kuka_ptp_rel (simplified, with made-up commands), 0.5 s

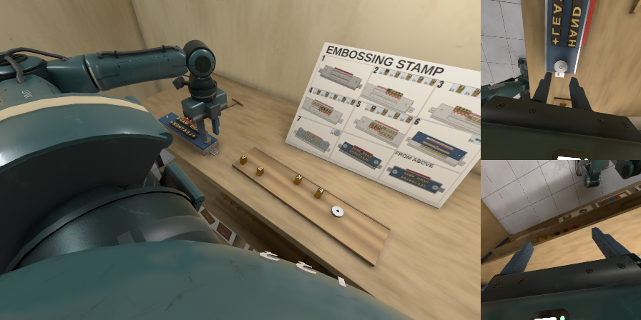R joints 40 112 -14 123 -60 103 -153, 260 -404 257, 0 0 -100, 0 100 0, 110. L joints 98 100 -100 117 88 -89 -70, 310 466 69, 0 0 -100, 100 4 0, 34. Torso joints 334. Base. Head 49 47. Camera 81 61 442, 45 52 -73, 76 -65 0

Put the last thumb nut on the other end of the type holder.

L: PTP_REL {A1 -3.00, A2 -15.70, A3 1.99, A4 7.89, A5 0.90, A6 1.62, A7 23.46}
